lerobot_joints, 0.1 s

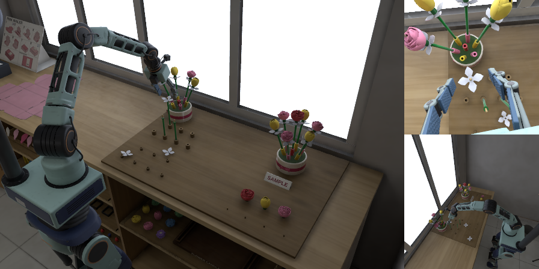R joints -27 44 -30 86 35 35 -28, 695 88 223, 38 5 -92, 19 -98 3, 76. Torso joints 432. Base. Camera -507 -971 1152, 65 47 -60, 56 -83 -3
{"j1.pos": -27.2, "j2.pos": 43.7, "j3.pos": -29.6, "j4.pos": 85.7, "j5.pos": 34.5, "j6.pos": 35.4, "j7.pos": -27.8, "grip.pos": 55, "t1.pos": 431.8, "forward.pos": 0.0, "left.pos": 0.0, "turn_left.pos": 0.0}

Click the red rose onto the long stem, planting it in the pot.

{"j1.pos": -27.2, "j2.pos": 38.9, "j3.pos": -30.2, "j4.pos": 93.4, "j5.pos": 35.5, "j6.pos": 29.6, "j7.pos": -27.9, "grip.pos": 55, "t1.pos": 431.8, "forward.pos": -0.2, "left.pos": -0.2, "turn_left.pos": 0.0}
